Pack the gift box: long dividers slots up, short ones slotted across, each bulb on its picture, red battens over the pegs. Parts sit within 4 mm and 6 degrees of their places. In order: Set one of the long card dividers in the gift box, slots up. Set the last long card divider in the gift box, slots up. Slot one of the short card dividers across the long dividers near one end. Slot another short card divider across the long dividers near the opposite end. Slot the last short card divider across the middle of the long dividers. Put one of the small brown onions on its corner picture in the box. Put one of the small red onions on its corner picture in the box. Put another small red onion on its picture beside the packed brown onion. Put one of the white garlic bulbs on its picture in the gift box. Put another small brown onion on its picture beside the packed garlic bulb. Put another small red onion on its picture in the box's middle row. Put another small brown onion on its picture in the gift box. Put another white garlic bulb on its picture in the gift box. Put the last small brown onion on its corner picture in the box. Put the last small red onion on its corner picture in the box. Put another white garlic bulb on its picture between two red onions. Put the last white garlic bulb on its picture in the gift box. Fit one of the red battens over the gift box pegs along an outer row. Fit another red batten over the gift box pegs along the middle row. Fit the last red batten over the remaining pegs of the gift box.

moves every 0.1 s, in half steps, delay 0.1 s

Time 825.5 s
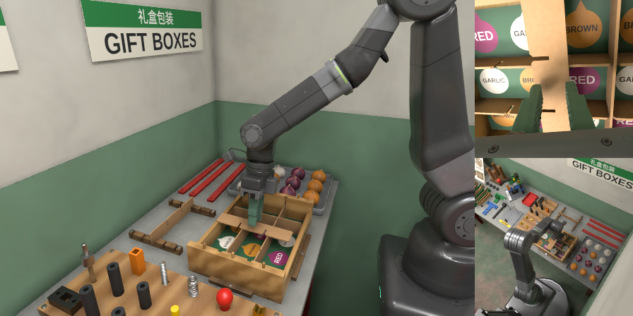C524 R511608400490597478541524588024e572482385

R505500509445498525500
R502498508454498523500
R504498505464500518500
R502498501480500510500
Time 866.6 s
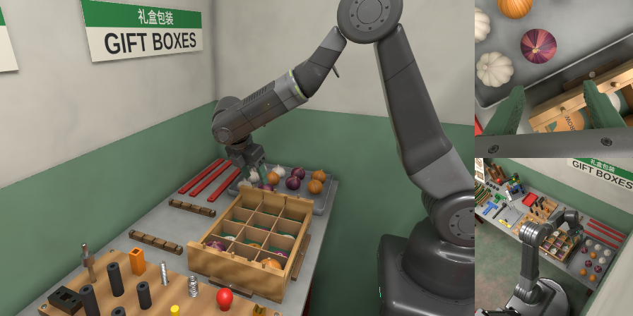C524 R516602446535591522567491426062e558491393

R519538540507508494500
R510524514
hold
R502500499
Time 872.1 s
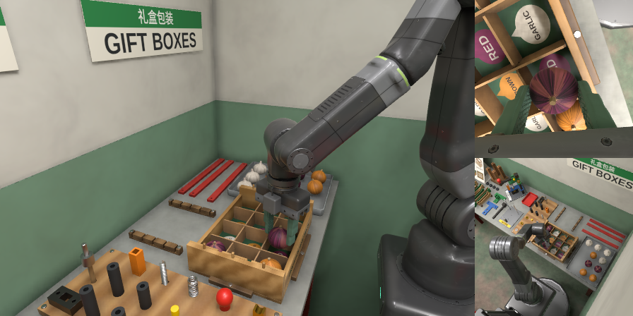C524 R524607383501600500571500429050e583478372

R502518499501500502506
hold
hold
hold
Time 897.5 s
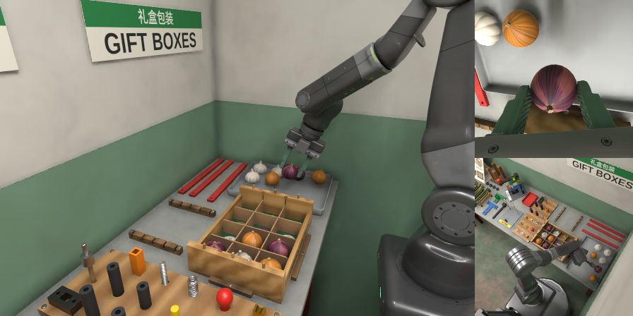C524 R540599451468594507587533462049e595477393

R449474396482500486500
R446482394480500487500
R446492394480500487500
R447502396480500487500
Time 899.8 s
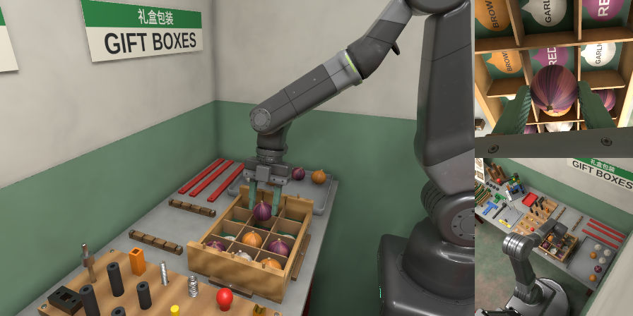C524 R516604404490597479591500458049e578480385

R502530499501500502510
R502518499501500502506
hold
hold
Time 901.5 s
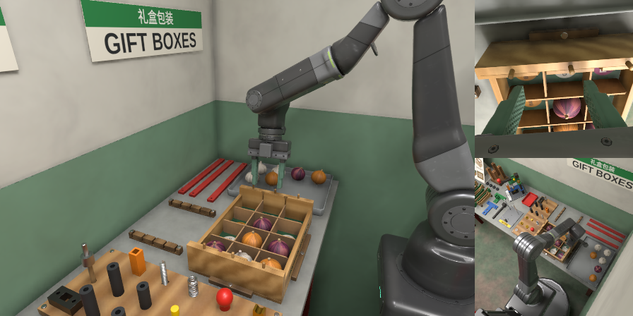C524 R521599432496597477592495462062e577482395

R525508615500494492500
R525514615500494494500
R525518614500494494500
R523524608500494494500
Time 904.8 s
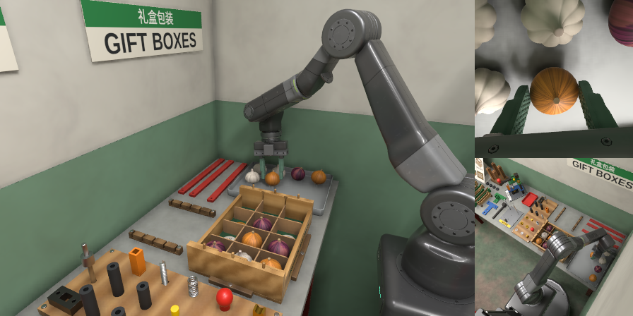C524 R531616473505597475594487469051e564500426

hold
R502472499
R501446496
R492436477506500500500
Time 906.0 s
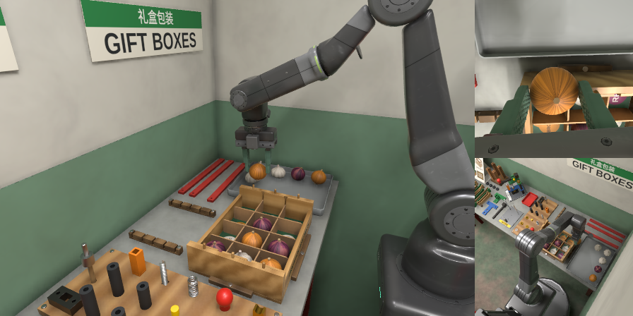C524 R514593439507600502594494466051e572484395

R454500399523500500500
R458516406521500501500
R463530419516500500500
R475544447510500499500
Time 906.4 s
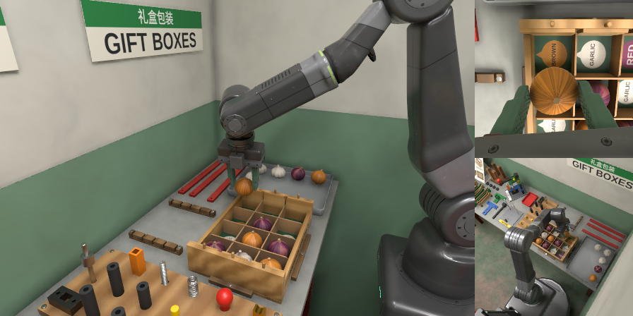C524 R504595418508598519594499466051e570483382

R488548472506500500500
R497530490
hold
R502498499
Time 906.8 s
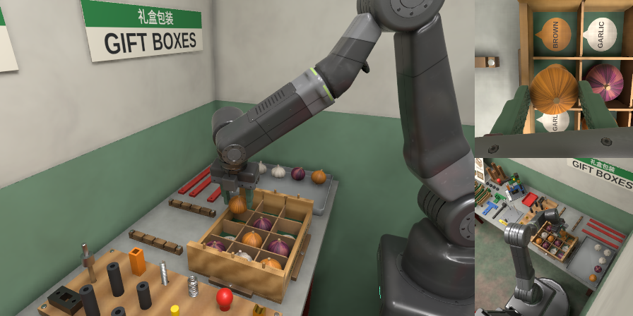C524 R501603412508597523594500466051e563486378

hold
hold
hold
R503498503
hold
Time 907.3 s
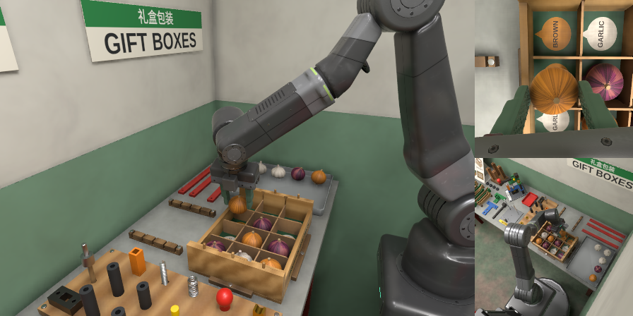C524 R501603412508597523594500466051e563486378

hold
R502498501
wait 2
R504512499
R504526499
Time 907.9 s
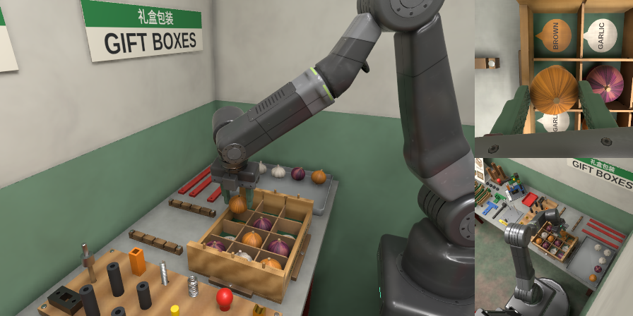C524 R501603413508597523594500466051e563486379

R502530499
R502526499500500500510
R502516499500500500506
hold
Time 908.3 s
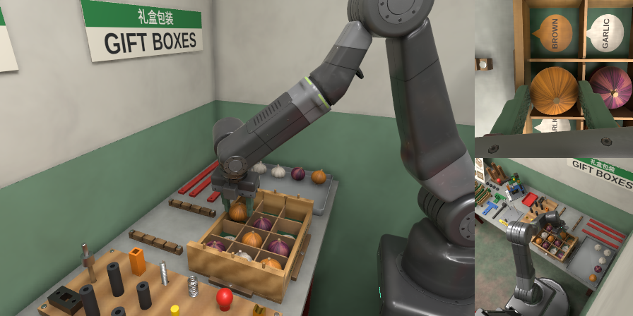C524 R501610413508597523594500466051e559488379

hold
hold
hold
R503476512499504502505
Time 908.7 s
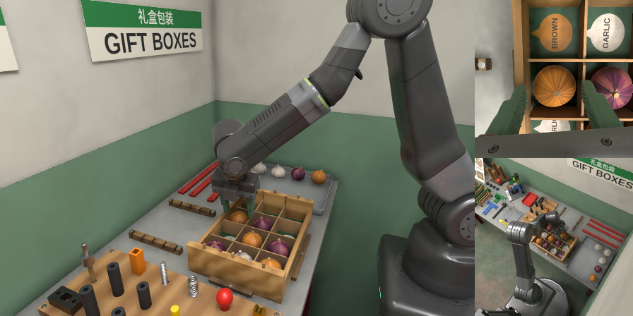C524 R501610413508597523594500466057e559489379

R507454527499510502500
R516452558495522504500
R520460588493536506500
R523472606492544508500
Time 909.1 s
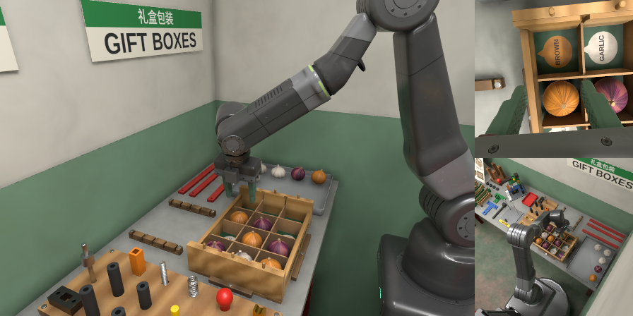C524 R503601422508598519589501454062e564486382

R522482612492544510500
R523492614492546508500
R523498614492546508500
R522504612494546508500
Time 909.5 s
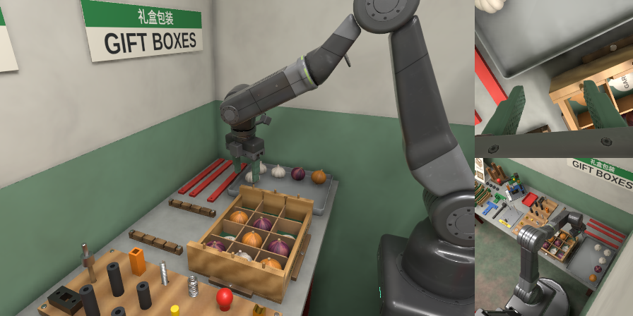C524 R508598447507599510567503426062e565487395

R524510612494546508500
R522522610492544508500
R520530602494542508500
R514538575496530507500
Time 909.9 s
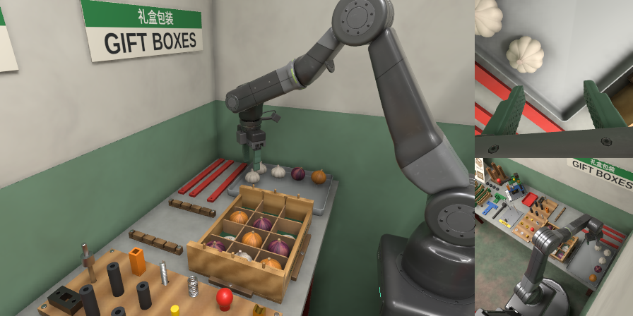C524 R512602472503600501538500407062e563493410

R510540545499518504500
R505524519501508502500
hold
R501498498
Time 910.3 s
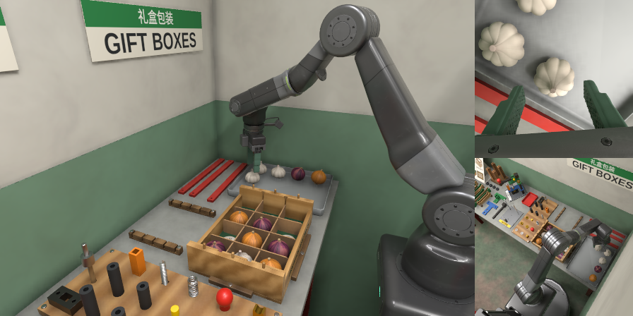C524 R514609481500600500526500403062e561499420

hold
hold
hold
R499498496
R498498494
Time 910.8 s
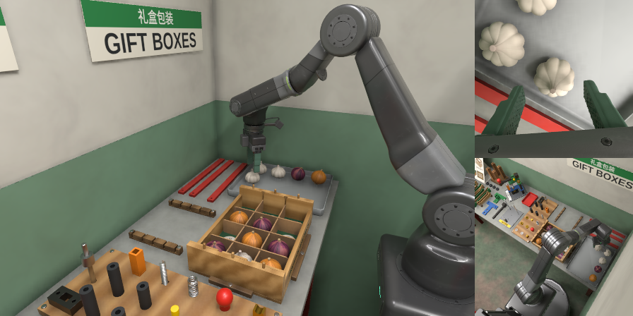C524 R514609481500600500526500404062e561498420

R501498496
hold
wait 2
R499518498500502500500
R499536498
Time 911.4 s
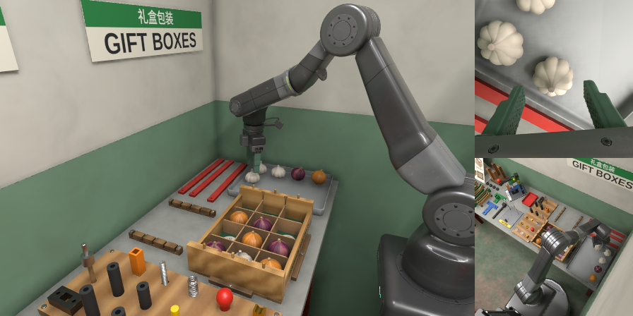C524 R514609480500600500526500404062e561498419

R499542498
R499536498
R499520498
R502504499
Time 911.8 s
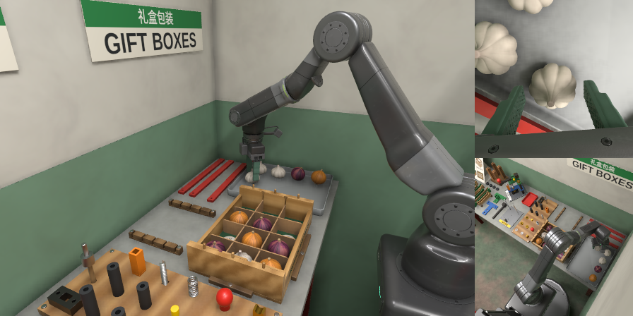C524 R514617480500600500525500403062e558502422

hold
R501498498500500500495
hold
hold
hold
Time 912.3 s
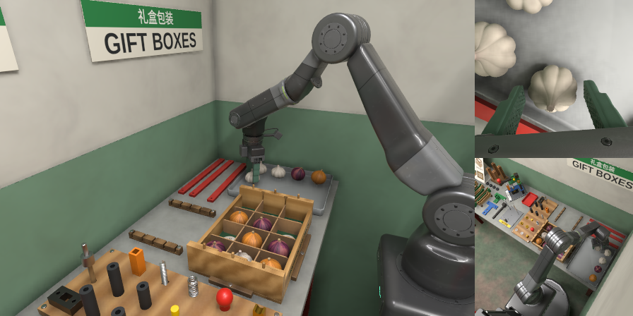C524 R514618480500600500525500403062e558502422

hold
R502498499500500500495
hold
R501498498500500500495
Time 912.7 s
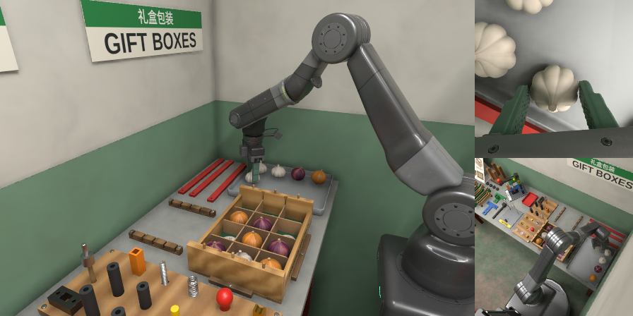C524 R514618480500600500525500403053e558502422

hold
R499498498500500500495
hold
hold
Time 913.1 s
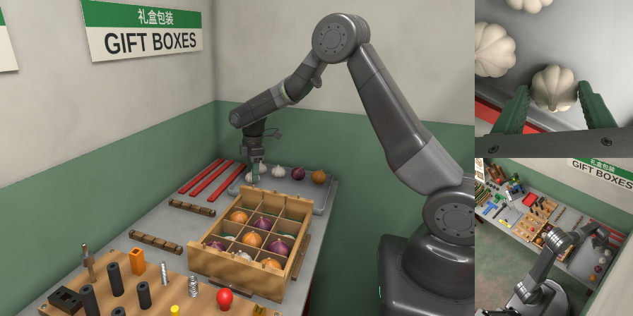C524 R513618480500600500525500403051e558502422

hold
R501468498
R500440494
R494430471500494500500
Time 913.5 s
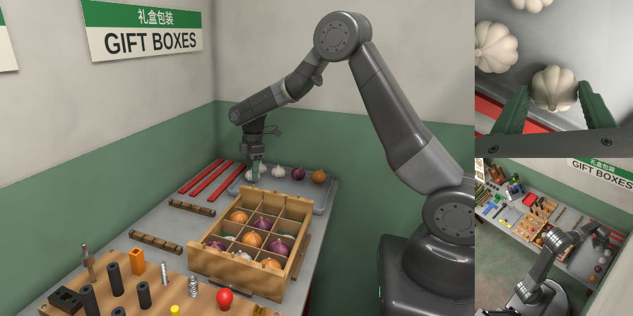C524 R513614480500600500525500403051e559501422

R488436441500490500500
R479448408500484500500
R475462386500480500500
R472476375500478500500
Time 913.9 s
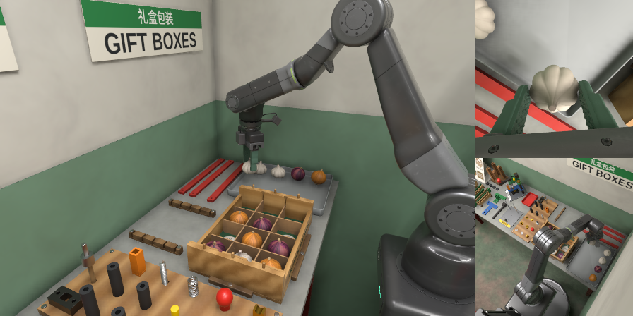C524 R510601465500600500535500406051e563493411

R472484373500478500500
R472492373500476500500
R472496373498476501500
R472500373498478501500
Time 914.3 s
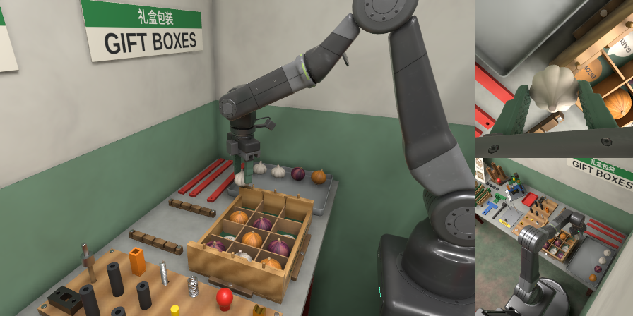C524 R503599437500600501551500414051e566487396

R472504373498478501500
R470510375498478501500
R473514379498478501500
R477522401498482501500
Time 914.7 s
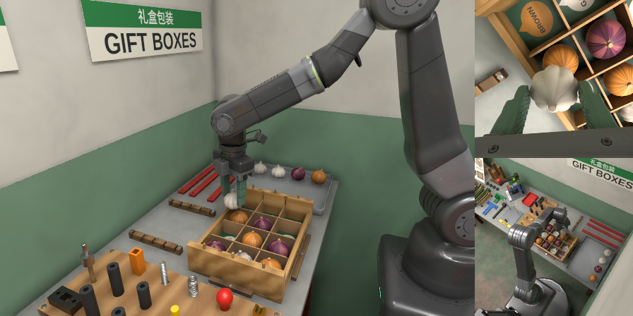C524 R496600410500600500565500424051e565486384

R485526429500488500500
R492518465500494500500
hold
R502498501498500501500
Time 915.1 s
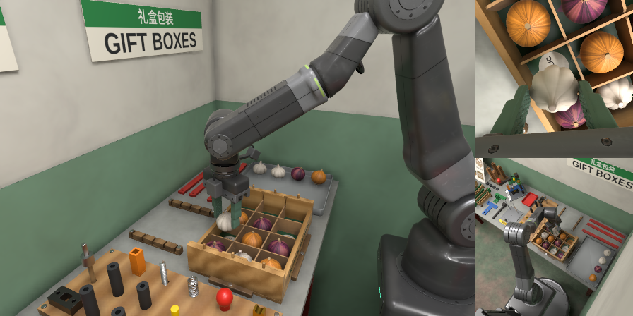C524 R493605396500600500571500429051e562487377

hold
R502502501
R502520501
R502536501500500500510
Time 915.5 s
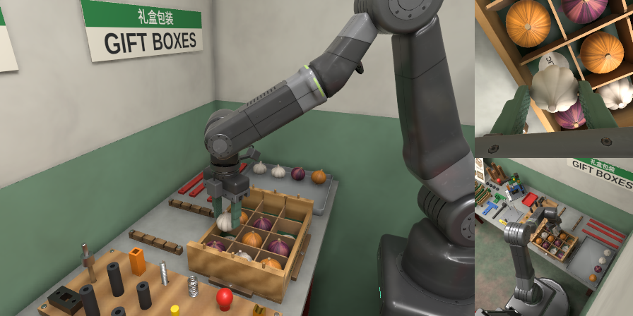C524 R493606397500600500571500429051e562487377

R501526502500500500506
R502508501
hold
hold
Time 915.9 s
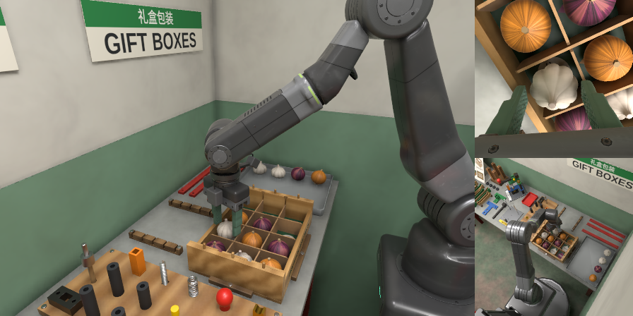C524 R493610397501600500571499429058e558489378

hold
hold
hold
hold
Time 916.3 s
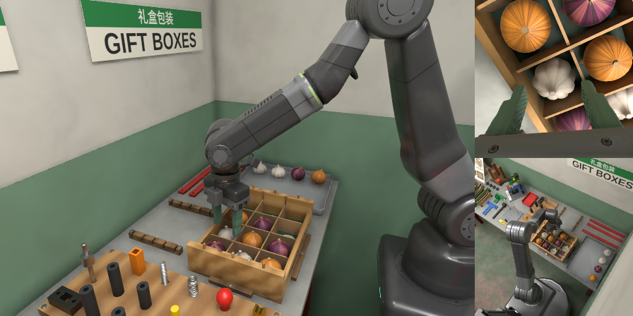C524 R493610397501600500571499429057e558489378

hold
R502498501
hold
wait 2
R514480513500500500505
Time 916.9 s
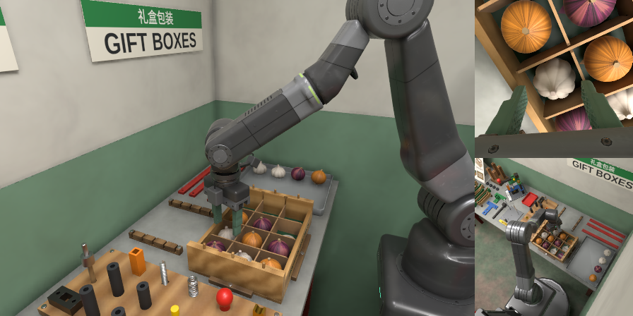C524 R493610397501600500571499429057e559489378

R529464529500502500500
R556464555499504498500
R579472578501504498500
R589480590501504498500
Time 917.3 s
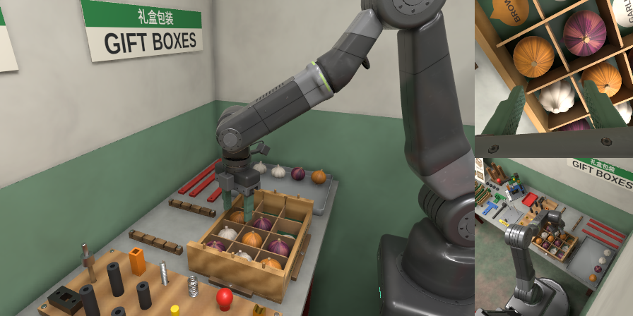C524 R502604406501600499569499428062e565485380

R593486591501506496500
R593490591501506496500
R592494593501504496500
R592496593503504495500
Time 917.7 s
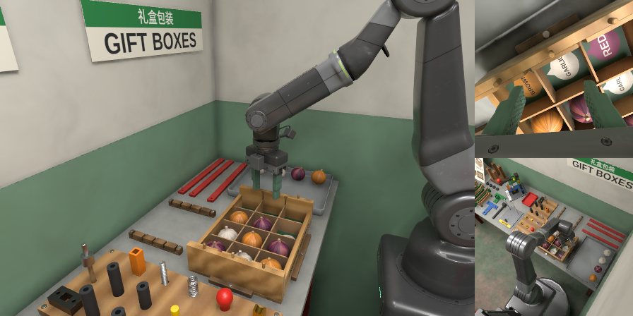C524 R522601426503600500566497425062e577481387

R594498593503506495500
R594500593503506495500
R594504593501506496500
R591506591501504496500
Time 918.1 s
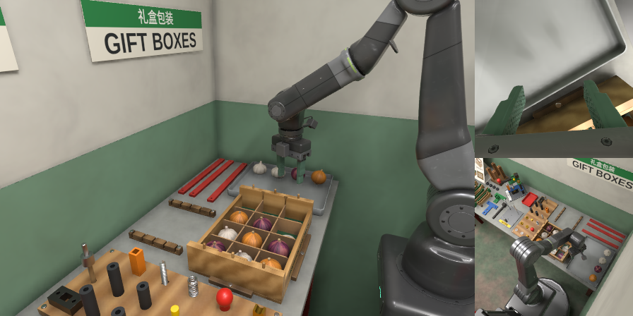C524 R543601446506600500563496422062e584480395

R592508593503504495500
R592510593503506495500
R588514588503506495500
R572520574
